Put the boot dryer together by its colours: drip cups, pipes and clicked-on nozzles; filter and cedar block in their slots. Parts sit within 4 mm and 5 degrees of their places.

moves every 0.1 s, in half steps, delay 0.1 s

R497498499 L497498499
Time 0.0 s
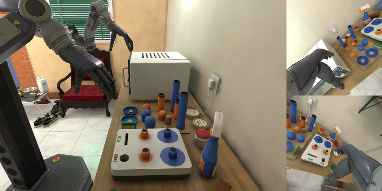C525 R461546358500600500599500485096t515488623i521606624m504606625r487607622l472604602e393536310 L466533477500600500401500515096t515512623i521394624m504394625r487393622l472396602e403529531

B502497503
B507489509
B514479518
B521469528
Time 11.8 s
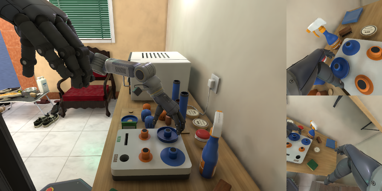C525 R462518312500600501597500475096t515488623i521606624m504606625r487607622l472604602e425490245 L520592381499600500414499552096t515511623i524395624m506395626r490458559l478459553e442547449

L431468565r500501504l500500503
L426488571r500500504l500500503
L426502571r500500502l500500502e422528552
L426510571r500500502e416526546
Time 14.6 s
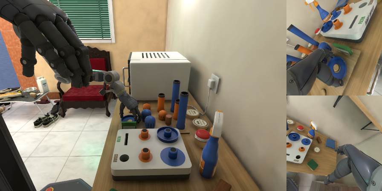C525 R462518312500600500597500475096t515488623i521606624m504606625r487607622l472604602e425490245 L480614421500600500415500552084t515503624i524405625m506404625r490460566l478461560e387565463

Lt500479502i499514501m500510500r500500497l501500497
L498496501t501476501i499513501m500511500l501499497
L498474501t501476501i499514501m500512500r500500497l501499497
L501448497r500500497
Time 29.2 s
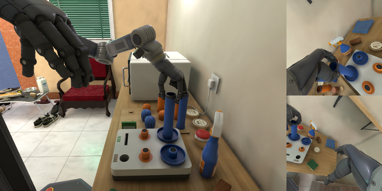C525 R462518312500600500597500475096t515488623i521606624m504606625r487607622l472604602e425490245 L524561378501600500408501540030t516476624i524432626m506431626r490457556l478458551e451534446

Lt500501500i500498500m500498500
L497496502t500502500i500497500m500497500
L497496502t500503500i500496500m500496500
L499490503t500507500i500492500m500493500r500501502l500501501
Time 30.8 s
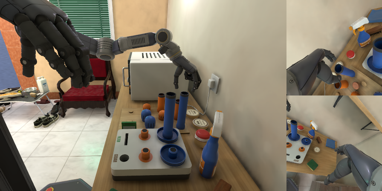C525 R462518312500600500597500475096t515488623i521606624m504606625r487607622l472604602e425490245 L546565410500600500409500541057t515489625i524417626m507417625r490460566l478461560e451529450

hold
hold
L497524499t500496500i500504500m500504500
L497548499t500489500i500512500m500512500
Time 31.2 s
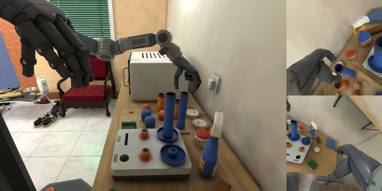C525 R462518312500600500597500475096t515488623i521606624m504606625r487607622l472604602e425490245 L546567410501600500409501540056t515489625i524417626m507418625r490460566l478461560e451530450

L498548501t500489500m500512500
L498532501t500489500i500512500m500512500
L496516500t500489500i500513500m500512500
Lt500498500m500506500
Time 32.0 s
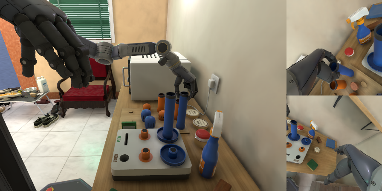C525 R462518312500600500597500475096t515488623i521606624m504606625r487607622l472604602e425490245 L546575410500600500409500540031t515477624i524431625m506431625r490460564l479461558e450534449

L498470501t502475493i498514497m500513496r500500497l501499497
L500446496i498515496m500514496e512468505
L502434471r500500497
L506436443r500500497l500500498
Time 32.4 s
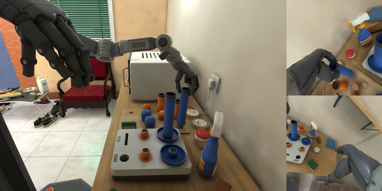C525 R462518312500600500597500475096t515488623i521606624m504606625r487607622l472604602e425490245 L546566407500600500408500540030t515477624i523432625m506431625r490460560l479460555e452529449

L513450419
L515468406t502474492i499513496r500499497l500500498
L507478401
L497480400
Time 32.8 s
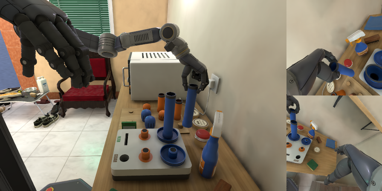C525 R462518312500600500597500475096t515488623i521606624m504606625r487607622l472604602e425490245 L549558387500600500409500540030t515477624i524432625m506431625r490459557l479460552e458522436

L481482403r499499499l500499499
L465480407e509488464
L447482417e505494481
L434482425500500500500t503474492r500498499l500499499e501502490
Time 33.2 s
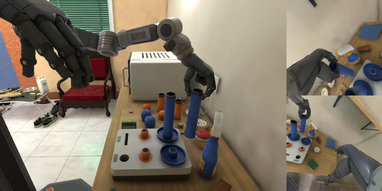C525 R462518312500600500597500475096t515488623i521606624m504606625r487607622l472604602e425490245 L542554367500600500408500540030t515477624i524432625m506431625r490458557l478459552e460520428

L429486433e501506490
L429488437
L440494449
L457502465
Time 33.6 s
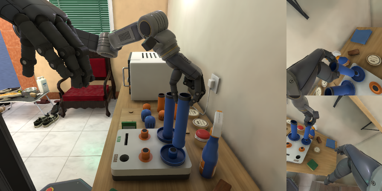C525 R462518312500600500597500475096t515488623i521606624m504606625r487607622l472604602e425490245 L529552354501600500408501540030t515477624i524432625m506431625r490457556l478458551e460522427

L477504484
L491500496
hold
hold
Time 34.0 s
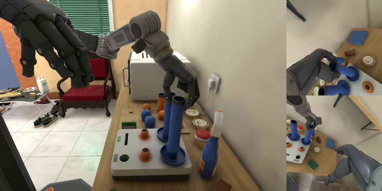C525 R462518312500600500597500475096t515488623i521606624m504606625r487607622l472604602e425490245 L525553351500600500408500540030t515477624i524432625m506431625r490457556l478458551e460523426

L498504501502500499500
L497510499505500497500
L496514500
L497516502
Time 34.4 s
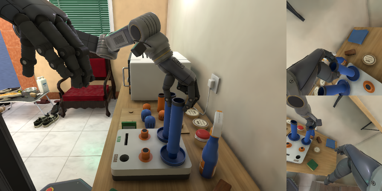C525 R462518312500600500597500475096t515488623i521606624m504606625r487607622l472604602e425490245 L525555351501600502408500540030t515477624i524432625m506431625r490457556l478458551e460523425

L498520504
L498524501
L498524501
L497520502
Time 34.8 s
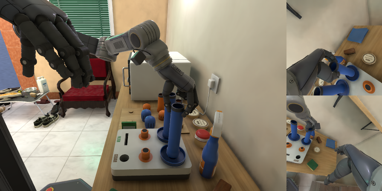C525 R462518312500600500597500475096t515488623i521606624m504606625r487607622l472604602e425490245 L525560351501600502408500540030t515477624i524432625m506431625r490457556l478458551e459526426

L497510502
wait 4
L498500501
L498502501
hold
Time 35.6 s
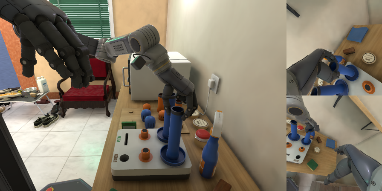C525 R462518312500600500597500475096t515488623i521606624m504606625r487607622l472604602e425490245 L525562351502600502408501540030t515477624i524432625m506431625r490457556l478458551e458527426

hold
L497500502t502487497i499506499m500507498
Lt500499500i500501500m500501500
L498498501t500501500i500498500m500499500
Lt500502500i500497500m500497500
L497498502t500503500i500496500m500496500
L497492502t500507500i500492500m500492500r500501502l500501501e502490503
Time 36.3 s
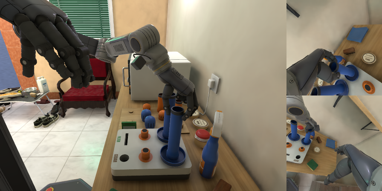C525 R462518312500600500597500475096t515488623i521606624m504606625r487607622l472604602e425490245 L525562351501600502408500540034t515479624i524430625m507430625r490457556l478458551e459527425

L498464504t500510500i500488500m500488500r500504504l501503503
L500438512m500491500r500501505l500501504
L508438542500498500500r500501503l500501503
L516452576500496500500t500501500r500499505l500499504
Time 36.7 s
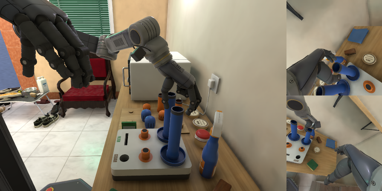C525 R462518312500600500597500475096t515488623i521606624m504606625r487607622l472604602e425490245 L525553352502600502408501540056t515489624i524418625m507418625r490459560l478460554e460522428

L521470596l501501505
L522484603498496501500i499500500e487498561
L521498601498496501500r500500502e482502561
L520508599500496500500
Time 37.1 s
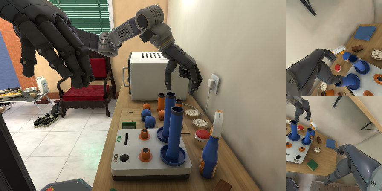C525 R462518312500600500597500475096t515488623i521606624m504606625r487607622l472604602e426490245 L530548370501600502407500538057t515489624i524417625m507417625r490459564l479461559e458522438

L520520599500496500500r500501501
L521530596498494501500r500501501
L520540595
L520548590500496500500
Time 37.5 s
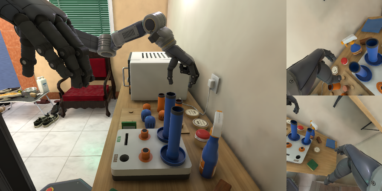C525 R462518312500600501597500475096t515488623i521606624m504606625r487607622l472604602e425490245 L535552392501600501406500534057t515489624i523417625m507417625r490459565l479461559e453525448

L518554587500494500500e477522527
L518560582500494500500e479518524
L516564579
L515566577500496500500
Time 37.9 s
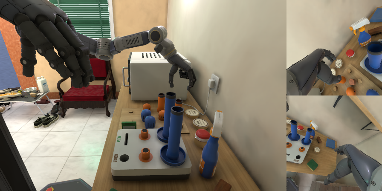C525 R462518312500600500597500475096t515488623i521606624m504606625r487607622l472604602e425490245 L540564411500600501405500531057t515489624i523417625m507417625r490460566l479461559e448530455

L514566573
L514566564499496498500
L508560546
L503546529500498500500
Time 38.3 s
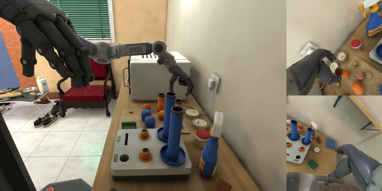C525 R462518312500600500597500475096t515488623i521606624m504606625r487607622l472604602e425490245 L544579426500600500404500529057t515489624i523417625m507417625r490460566l479461559e445536456

L500526512
L499506503
hold
hold
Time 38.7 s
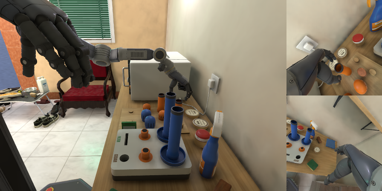C525 R462518312500600500597500475096t515488623i521606624m504606625r487607622l472604602e425490245 L545586430500600500404500528057t515489624i523417625m507417625r490460566l479461559e444538455

hold
hold
L499496498
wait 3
L498524501t500492500i500508500m500509500
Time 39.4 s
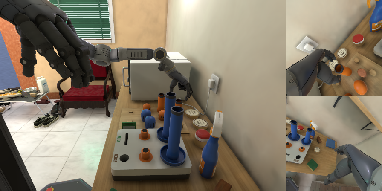C525 R462518312500600500597500475096t515488623i521606624m504606625r487607622l472604602e425490245 L545585430500600500404500528057t515489624i523417625m507417625r490460566l479461559e445537455

L497548499t500488500i500512500m500512500
L497548499t500488500i500512500m500512500
L498532501t500489500i500512500m500513500
L497514499t500490500i500512500m500513500
